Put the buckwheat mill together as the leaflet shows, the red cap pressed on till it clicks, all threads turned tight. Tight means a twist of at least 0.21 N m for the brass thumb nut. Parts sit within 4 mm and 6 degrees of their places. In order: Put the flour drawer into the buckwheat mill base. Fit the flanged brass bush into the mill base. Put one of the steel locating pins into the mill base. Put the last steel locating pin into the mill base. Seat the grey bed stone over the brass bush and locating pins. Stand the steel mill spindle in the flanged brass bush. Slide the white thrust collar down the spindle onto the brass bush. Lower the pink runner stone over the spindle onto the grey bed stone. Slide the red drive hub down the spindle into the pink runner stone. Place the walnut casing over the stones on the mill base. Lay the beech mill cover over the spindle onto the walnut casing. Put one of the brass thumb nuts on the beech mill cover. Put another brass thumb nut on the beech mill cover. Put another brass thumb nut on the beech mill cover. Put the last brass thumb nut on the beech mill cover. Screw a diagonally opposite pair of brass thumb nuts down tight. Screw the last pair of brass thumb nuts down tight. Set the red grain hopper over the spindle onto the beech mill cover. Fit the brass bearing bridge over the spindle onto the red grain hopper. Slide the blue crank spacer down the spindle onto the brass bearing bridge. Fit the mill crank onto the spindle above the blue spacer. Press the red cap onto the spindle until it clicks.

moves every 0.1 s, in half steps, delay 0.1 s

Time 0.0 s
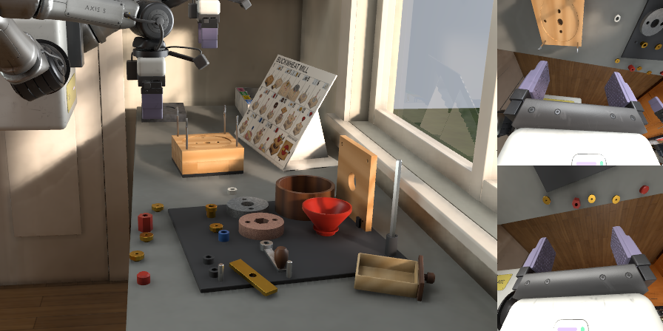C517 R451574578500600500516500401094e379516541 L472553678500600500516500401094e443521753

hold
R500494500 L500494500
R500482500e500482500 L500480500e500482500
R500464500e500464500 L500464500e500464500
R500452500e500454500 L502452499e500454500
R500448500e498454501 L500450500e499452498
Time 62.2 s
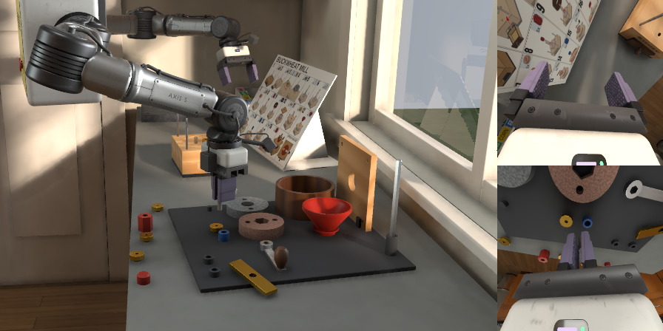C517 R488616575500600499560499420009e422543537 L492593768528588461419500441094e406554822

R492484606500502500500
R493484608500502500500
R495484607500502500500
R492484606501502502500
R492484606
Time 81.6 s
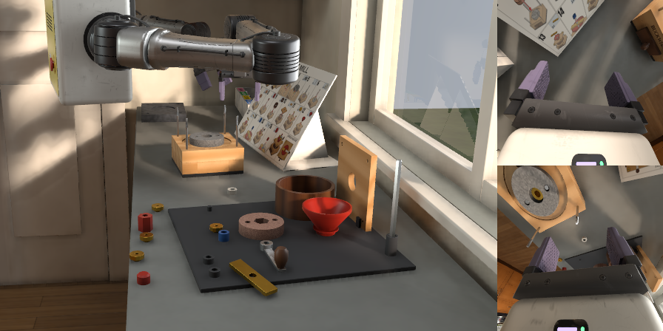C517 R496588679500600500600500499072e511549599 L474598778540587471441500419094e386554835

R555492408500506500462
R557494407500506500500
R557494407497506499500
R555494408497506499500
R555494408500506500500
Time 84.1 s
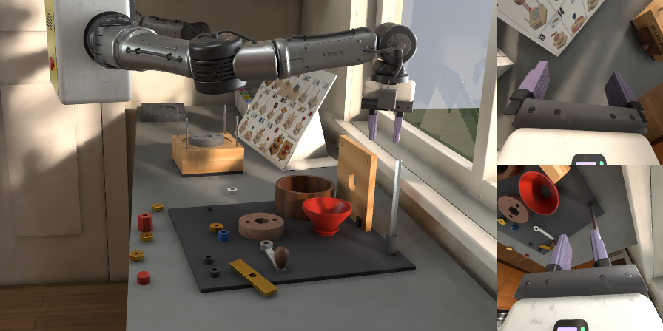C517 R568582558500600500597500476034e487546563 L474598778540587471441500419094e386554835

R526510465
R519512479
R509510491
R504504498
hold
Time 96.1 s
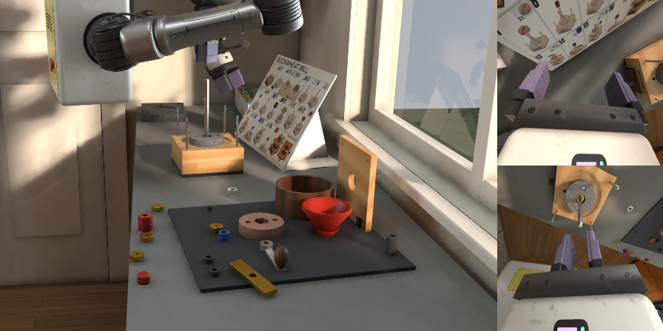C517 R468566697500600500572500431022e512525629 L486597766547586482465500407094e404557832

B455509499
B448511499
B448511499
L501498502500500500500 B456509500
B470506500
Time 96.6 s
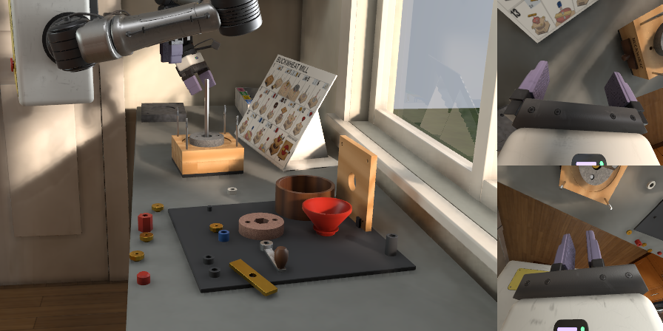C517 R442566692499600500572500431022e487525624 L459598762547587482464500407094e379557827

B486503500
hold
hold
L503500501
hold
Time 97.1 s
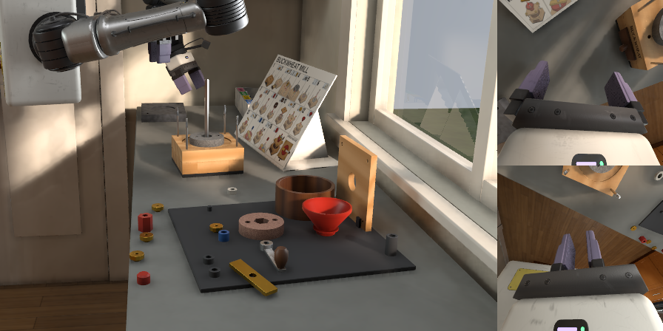C517 R439566692500600500572500431022e484525624 L456597761547586482464500407094e376557827

hold
hold
hold
hold
R514506487500498500526
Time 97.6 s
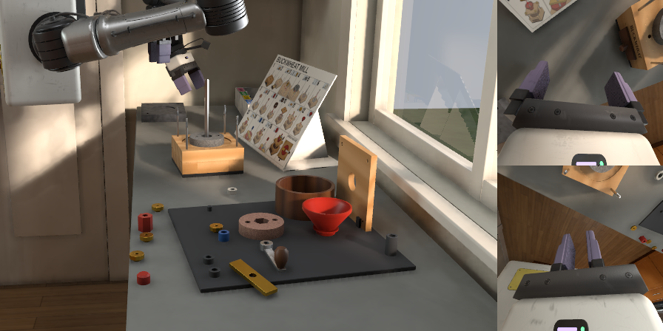C517 R439566692500600500572500431022e484525624 L456598761547586482464500407094e376558827

R531516471
R550536454500498500500
R559554445500496500500
R564566443500494500500
R566570440500494500500
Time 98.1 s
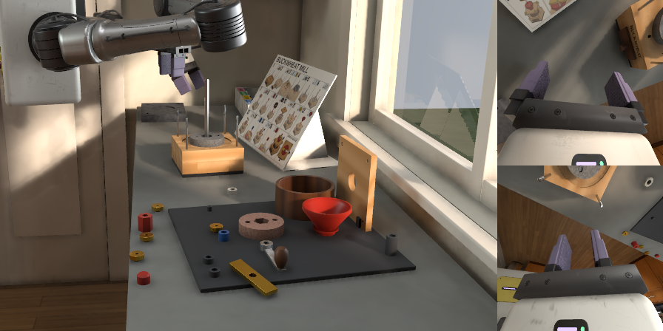C517 R452577681499600500575500433044e483536605 L456598761547586482464500407094e376557827

R566570440499496498500
R566572440499496498500
R566572442500496500500
R564570443502494499500
R564572441e464528433
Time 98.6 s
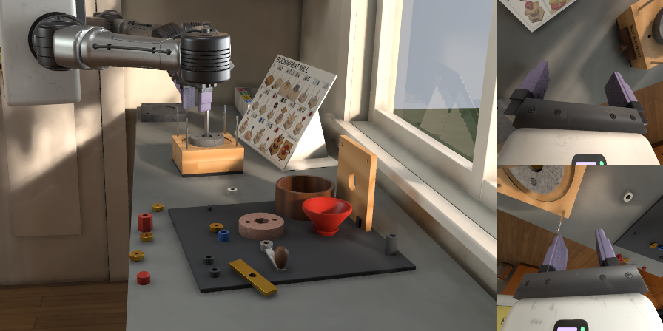C517 R469596665499600500578501437048e475549583 L456598761547586482464500407094e376557827

R564572441499496498500
R564574443499496498500
R562576447499496498500
R555578452500496500500
R549576457502496499500
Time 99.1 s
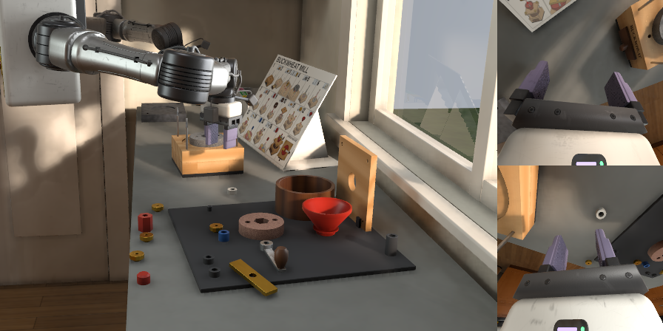C517 R485616650499600500580500440048e467556571 L456598761547586482464500407094e376558827

R540568467
R527558477499498498500
R515546489
R507532495e502506504
R504516498e503496501
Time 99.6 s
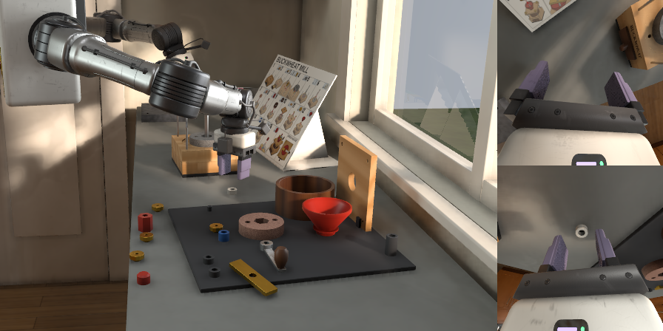C517 R491630644500600500581500441048e466561570 L456598761547587482464500407094e376557827

R502506499e501500502
Re500500500
hold
hold
R501512502
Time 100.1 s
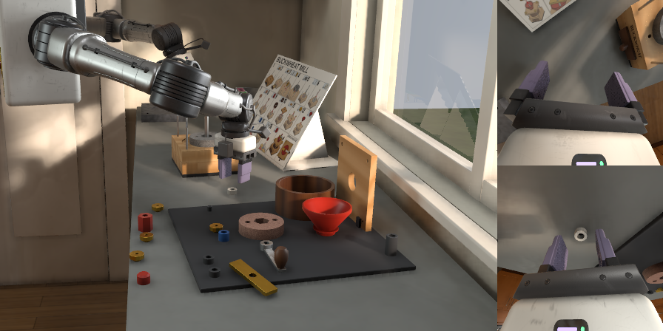C517 R491631644500600500581500441048e466560570 L456598761547587482464500407094e376557827

R503526503
R501534502
R500534500
R500528500
R500520500
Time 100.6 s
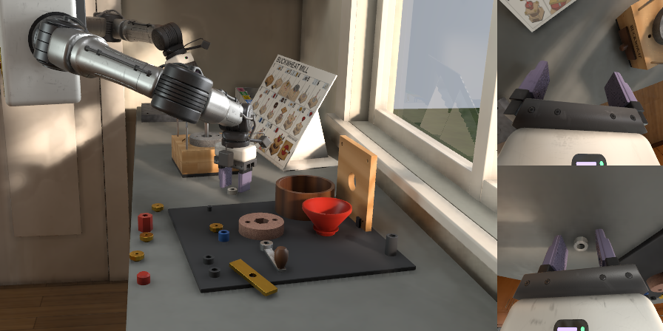C517 R492638645500600500581500441048e467563572 L456598761547587482464500407094e376557827

hold
R500502500
R500500500500500500460
R500500500500500500460
R500500500500500500460
hold
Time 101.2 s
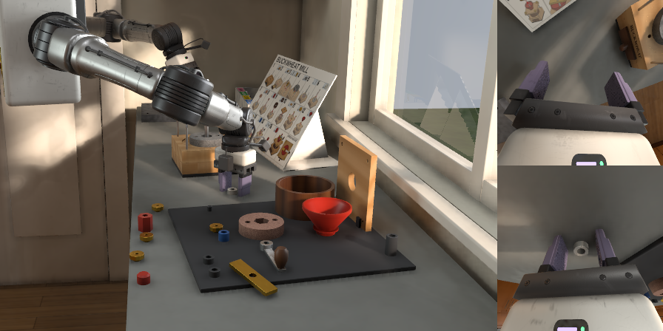C517 R492640645500600500581500441045e467564572 L456598761547586482464500407094e376557827

R500500500500500500460
R500500500500500500465
hold
hold
hold
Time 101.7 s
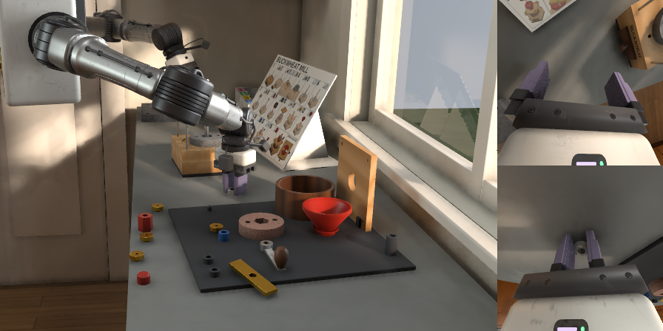C517 R492640645500600500581500441022e467564572 L456598761547586482464500407094e376557827

hold
R501480502
R498456505500498500500
R492436521500490500500
R484426538500480500500
R480416553500476500500
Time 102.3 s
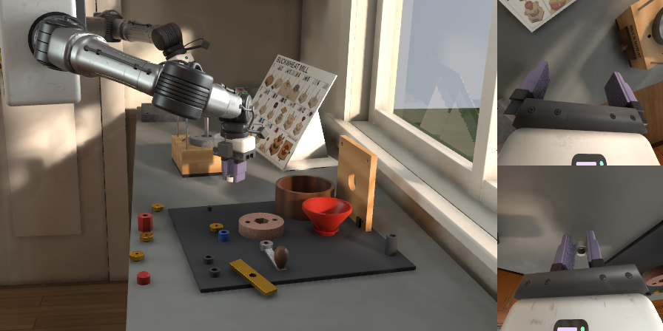C517 R490628649500600500585500447022e468560573 L456598761547586482464500407094e376557827

R478414558500472500500e526464530
R476414559500470500500
R474412560500470500500
R473414562501470502500
R476414563499470503500
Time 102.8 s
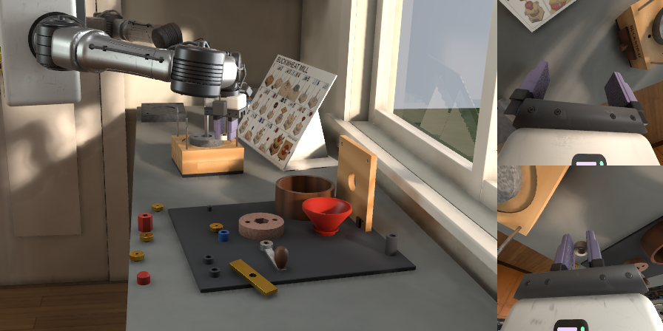C517 R483605664501600500596499471022e475552583 L456598761547587482464500407094e376557827

R476416563498470501500
R474414564500470500500
R473416562500470500500e522450560
R475416561500470500500
R474418564500470500500
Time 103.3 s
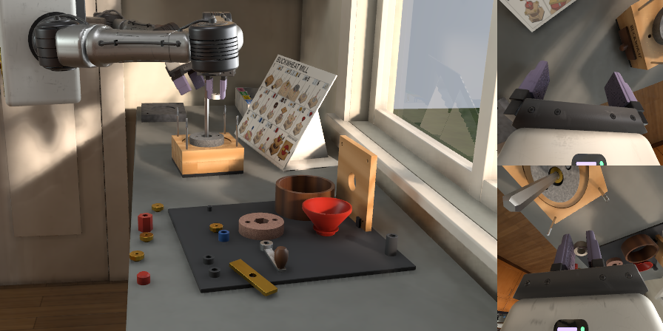C517 R477582681501600500600499499022e482540600 L456598761547587482464500407094e376558827

R473422567501468502500
R474438566500470500500
R476460559500472500500
R481494546500478500500
R486522532500484500500
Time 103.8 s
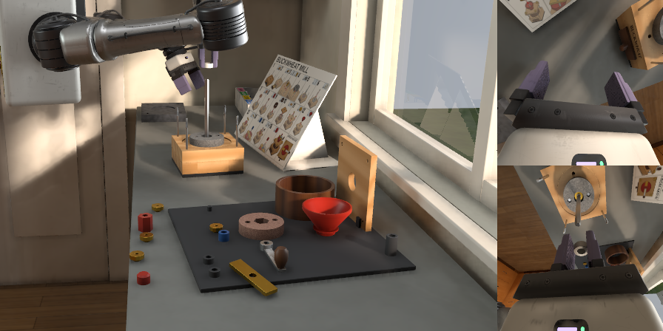C517 R470569697500600499597500525022e485533617 L456598761547587482464500407094e376558827

R492532517
R496528506
R500516500
hold
R500502500
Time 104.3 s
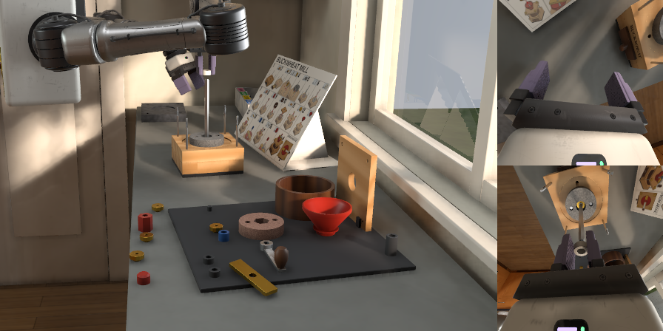C517 R469574699500600500596500528022e485536619 L456598761547586482464500407094e376558827

R500502500500498500500
R500500500
hold
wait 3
R503500501
hold
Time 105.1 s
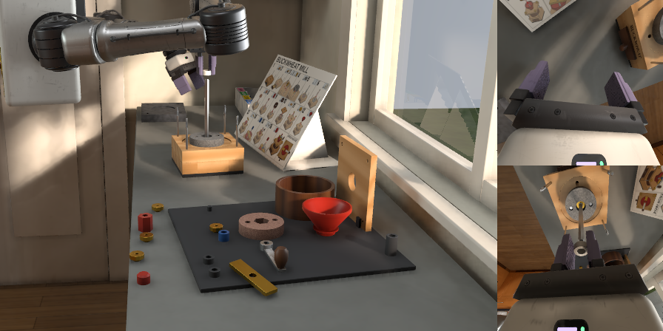C517 R469575699500600500596500529022e485536619 L456598761547586482464500407094e376558827

R500500500
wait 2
R500502500503500503500
R500506500505500507500
R499508498505500507500
R499506498505500507500
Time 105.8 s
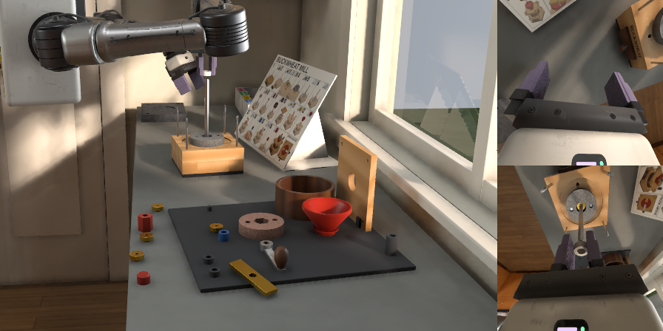C517 R469575699498600502596502529022e485538618 L456598761547586482464500407094e376558827

R500508500
R500510500
R500510500
R500510500
R500512500
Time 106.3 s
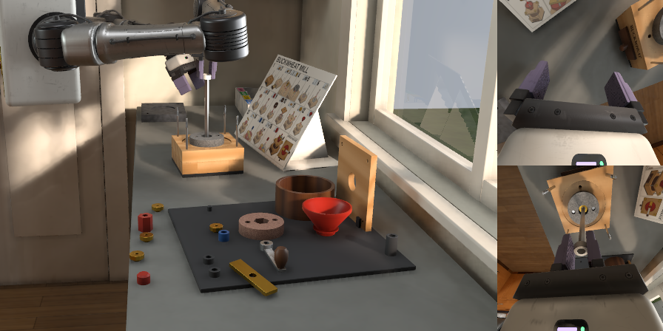C517 R469578699495600504596503529022e486540617 L456598761547586482464500407094e376558827

R500516500
hold
R500504500
hold
hold
R500512500503500501507
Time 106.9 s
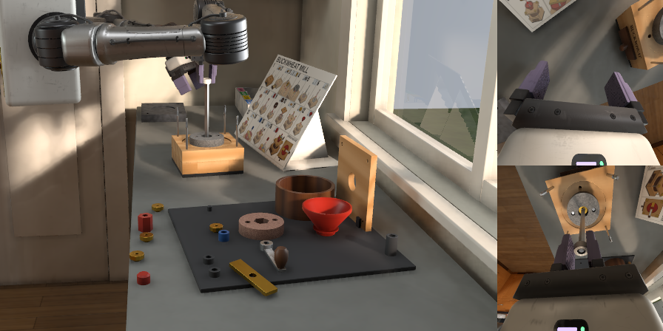C517 R469580699495600504596503529022e486541617 L456598761547586482464500407094e376558827

R499524503505500502500e499510494
R499522503513500505500
R499510503523500507500
R500504500530500509500
R500506500535500511500
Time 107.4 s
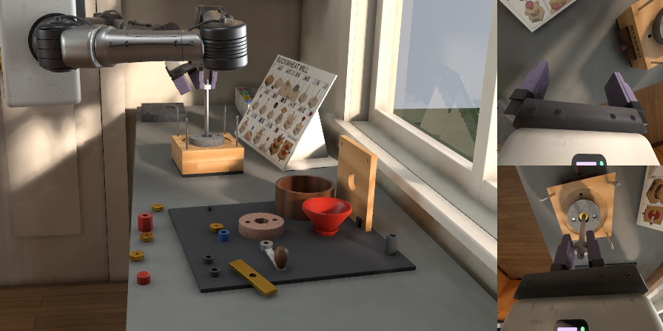C517 R469583700492598516596503529023e485546610 L456597761547586482464500407094e376558827

R500506500537500510500
R497502499535500511500
R498504501536500512500
R498504501536500512500
R500504500538500512500
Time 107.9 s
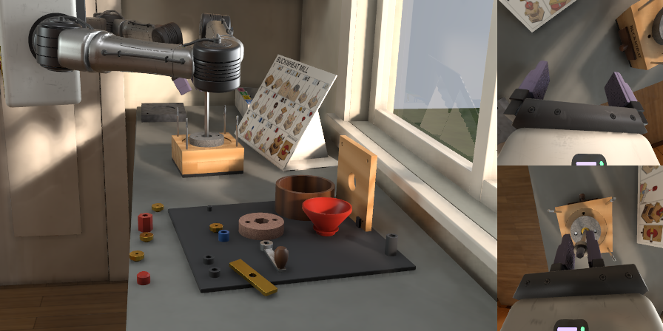C517 R469584700483587546595503530022e481556596 L456598761547586482464500407094e376558827

R498506501536500512500
R498506501533500511500
R500504500531500510500e478530464
R500504500526500508500
R498508501520500506500
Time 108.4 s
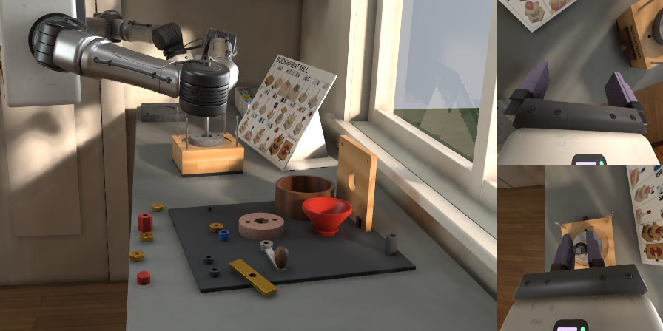C517 R469584699476568569595502531022e475565586 L456597761547586482464500407094e376557827

R498522501515500504500
R498540501
R498566501
R498584501
R498586501e488534499
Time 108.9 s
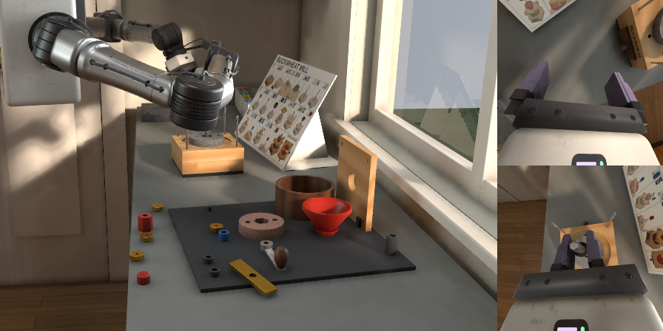C517 R469594699474561575595502531022e472573583 L456598761547587482464500407094e376558827

R498578501e490528498
R500564500
R500550500
R500536500
R502528499
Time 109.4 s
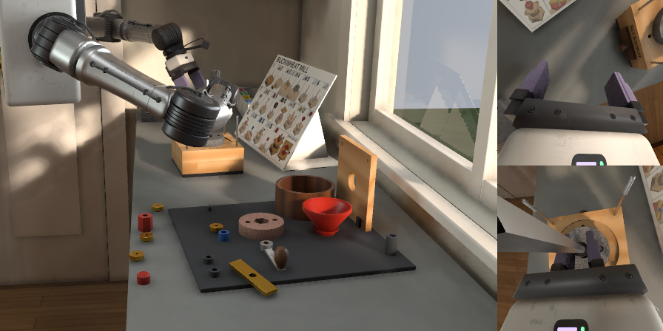C517 R469611699474561575595502531022e469579584 L456598761547587482464500407094e376557827

R500516500
hold
hold
R500502500
R500502500500500500512
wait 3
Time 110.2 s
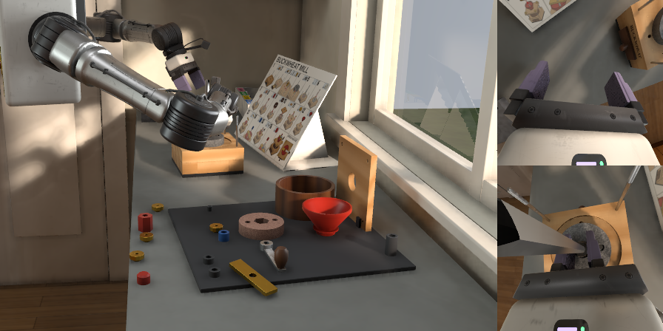C517 R469614699474561575595502531022e469580584 L456598761547586482464500407094e376557827

hold
hold
R510494493
R514482478
R520470465
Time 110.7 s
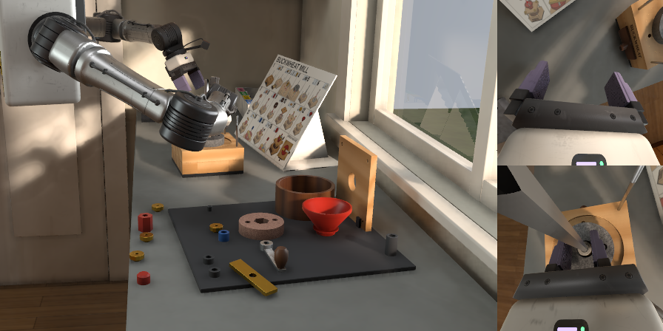C517 R469613698474561575595502531034e468579582 L456598761547587482464500407094e376558827

R515468460
R510464469
R504456485
R502438495500500500540
R502416495500502500540e508460492
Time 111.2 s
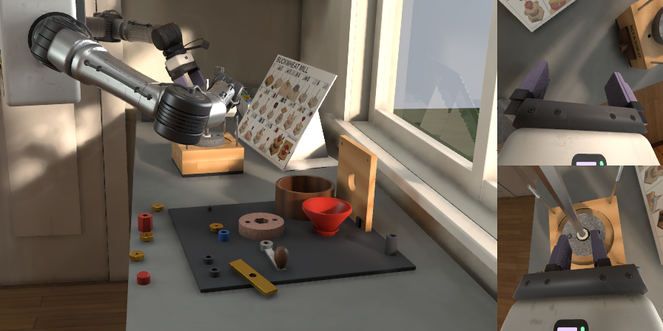C517 R472603691474561575595502531034e467573576 L456598761547586482464500407094e376557827

R506402484497506499540e505444482
R509400470493512499540
R512416453490520498540
R516440436486526498540
R519472424484530498537
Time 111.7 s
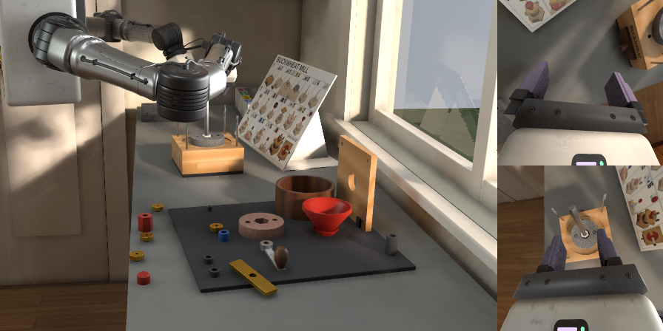C517 R474579683484565574598502520062e464559568 L456598761547586482464500407094e376558827

R524498420481532497500
R523520418480532500500
R521532419480532500500
R521538419481532502500
R521540419481532502500
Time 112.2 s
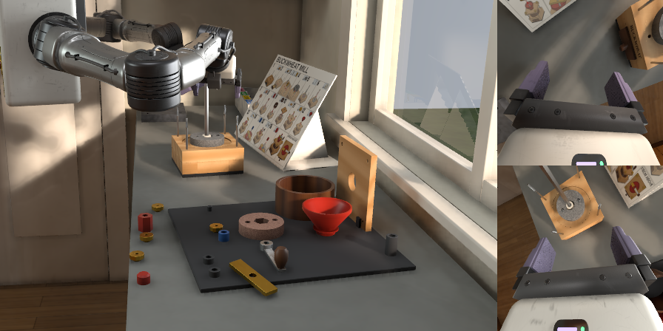C517 R480582661505577563599502490094e451553554 L456598761547586482464500407094e376558827

R520542417482534504500
R520542417482534504500
R519540415481532506500
R518540418481532506500
R518540418482532508500
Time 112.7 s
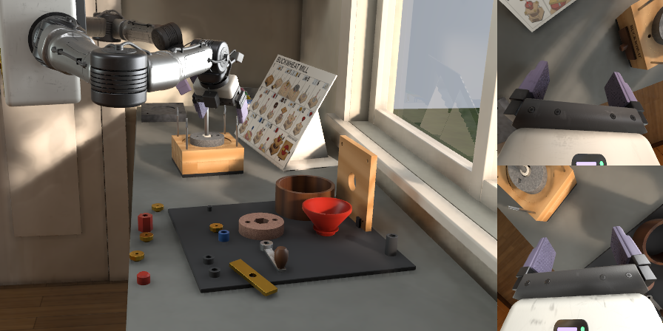C517 R485593639518587546592502461094e438550545 L456598761547586482464500407094e376558827

R519540415482532508500
R518540413483534510500
R517540416485534511500
R516538417485532511500
R516538417485532511500
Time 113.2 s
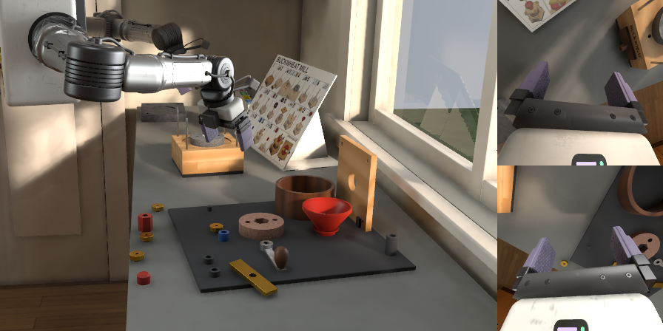C517 R490603617521594526576502435094e429547541 L456598761547586482464500407094e376558827

R516540417486532513500
R516540417487534515500
R516538417487534515500
R516540417488532516500
R515540419489532516500
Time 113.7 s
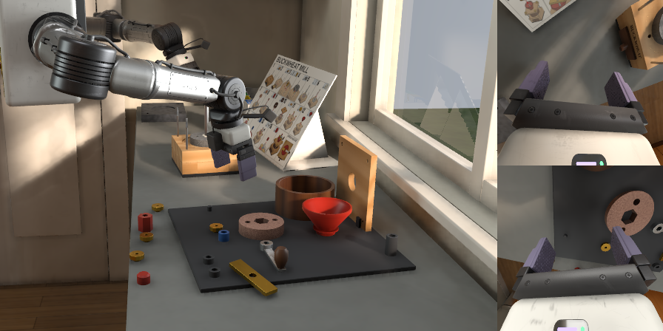C517 R494614595514599509552501415094e427546540 L456598761547586482464500407094e376558827

R513540424491530515500
R511538432492526512500
R510536443494522511500
R506532460495518509500
R504526474496512506500
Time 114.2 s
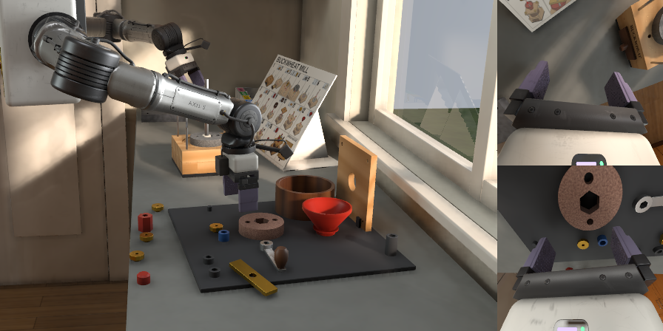C517 R497624577502600501530500405094e429548541 L456598761547586482464500407094e376558827

R502518486
R501508493
R499502498500500500500
R500500500
hold
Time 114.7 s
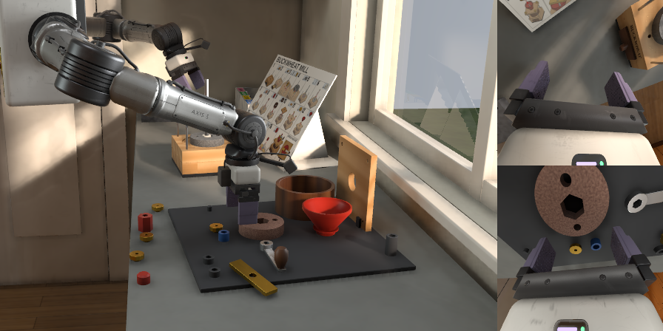C517 R497627574500600500527500404094e429548541 L456598761547586482464500407094e376558827

R503510501
R503530503
R507542506
R514542507
R520530506
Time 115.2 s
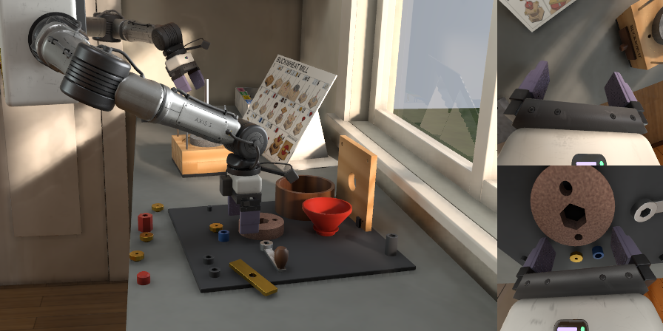C517 R499634575500600500527500404094e433552543 L456598761547587482464500407094e376558827

R522514506
R517504503
hold
hold
R503500501500500500490
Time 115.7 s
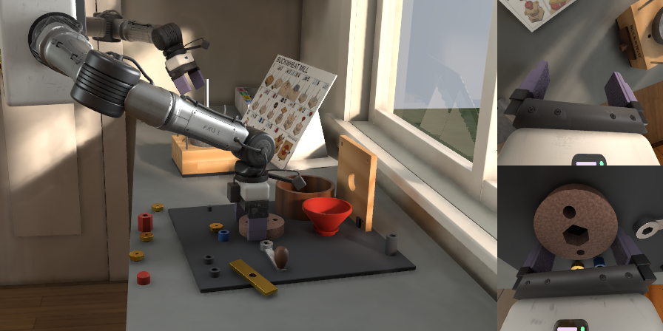C517 R502636576500600500527500404094e436554544 L456598761547587482464500407094e376558827

R503500501500500500490
R503500501500500500490
hold
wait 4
R501478502
R498454505500498500500
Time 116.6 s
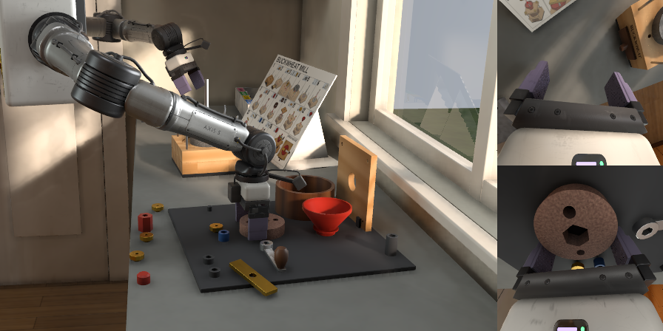C517 R502636576500600500527500404094e436554544 L456598761547587482464500407094e376558827

R495430524499490498500
R489418549502480499500
R483420571502472499500
R478428584500466500500
R477436591500464500500
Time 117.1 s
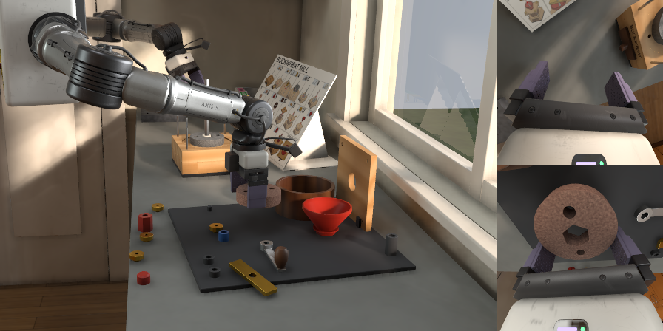C517 R499618587500600500542500409094e434550543 L456598761547586482464500407094e376558827

R477440596500462500500
R476444598500462500500
R474446599503462501500
R475448601503460501500
R476448598500460500500
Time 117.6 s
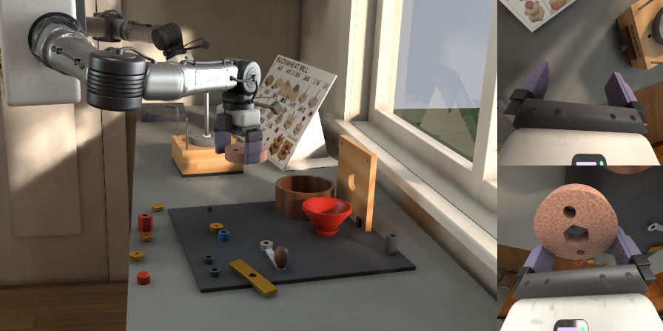C517 R492603612500600500570500428094e444554549 L456598761547587482464500407094e376558827

R476448598500460500500e562512547
R476446598502462499500e566506556
R476448598502462499500
R474448599500462500500
R474448599500462500500
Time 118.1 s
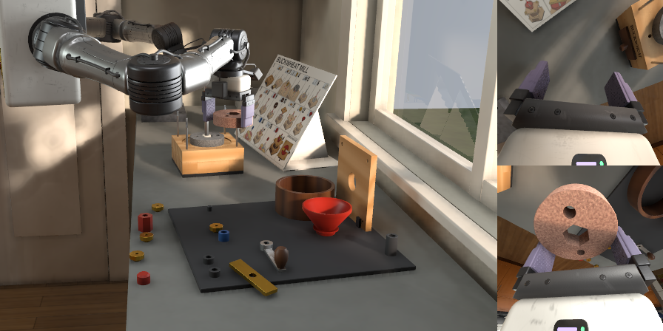C517 R486590638500600500591500458094e461557564 L456598761547587482464500407094e376558827

R476448598502462499500
R476448598503460501500e561470584
R475448596501460502500e556442587
R476448598500462500500e549432590 Le498500501
R476452598502464499500e541440593
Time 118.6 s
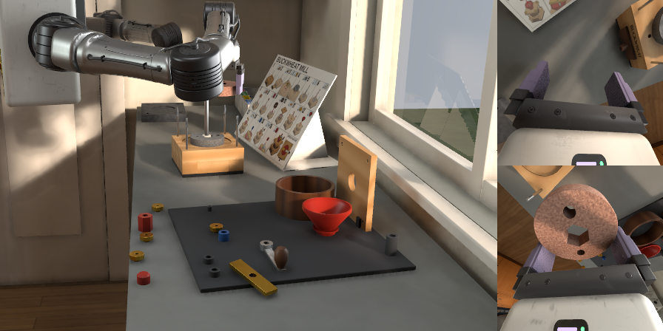C517 R479576664500600499600500493094e478548588 L456598761547587482464500407094e376558827

R476460594502464499500e534458592
R477470587503466501500e525460585
R479486577501470502500e517462573
R485498561502476499500e511480561
R490512537502484499500e507502536
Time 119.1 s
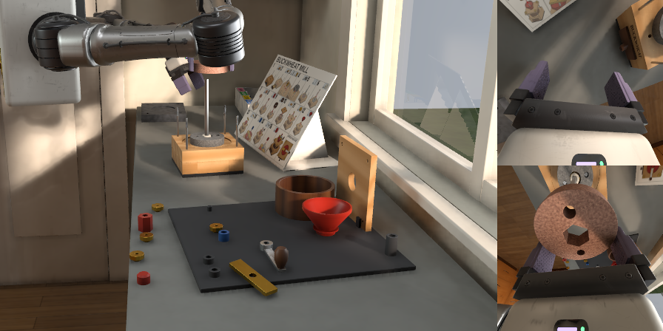C517 R473569687500600499597500523094e484538609 L456598761547587482464500407094e376558827

R495520518e504510514
R498514505e502508504
Re500502500
hold
R502498499
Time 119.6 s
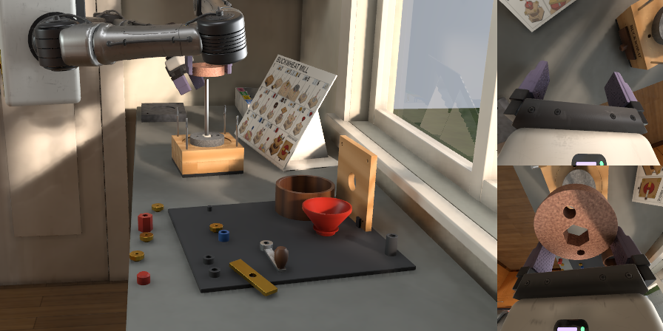C517 R472573691500600500596500528094e485540611 L456598761547587482464500407094e376558827

hold
hold
R501514502503498501500
R501532502504498500500
R498542501512500503500
R499542503522500506500
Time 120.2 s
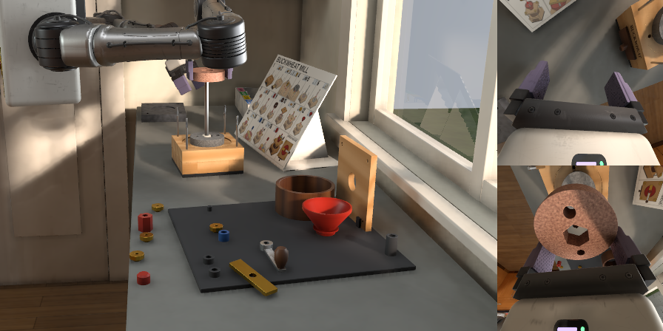C517 R472579691499600504596500528094e485544609 L456598761547587482464500407094e376558827

R499542503530500509500
R499542503533500510500
R499538503533500511500
R499536503533500510500
R499530503530500509500
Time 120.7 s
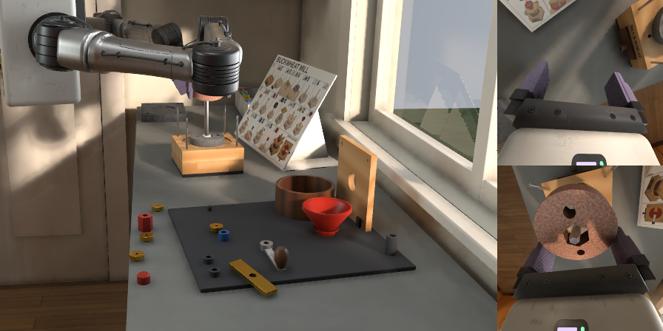C517 R472590692491595531596500528094e481557596 L456598761547586482464500407094e376558827

R501528502525500507500
R501532502518500505500
R501540502512500503500e488522483
R500554500
R501566497
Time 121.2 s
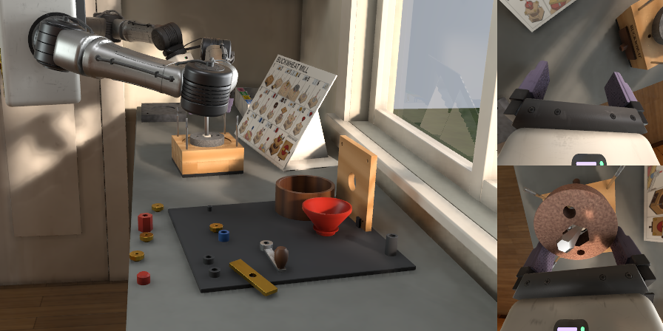C517 R472601692488589544596499528094e477565590 L456598761547586482464500407094e376558827

R499564498
R500552500
R500536500
R501528497
R501520497
